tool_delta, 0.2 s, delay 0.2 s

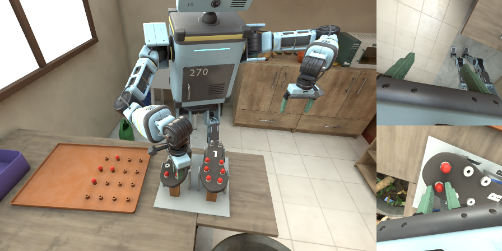R -31 613 492, -2 100 1, -42 -2 91, 25. L 489 520 779, 0 100 1, -100 0 0, 100. Base. Camera 768, 1 62 78, 100 -1 0

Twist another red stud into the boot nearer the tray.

R545529467500501483500 L500500500 B500500500
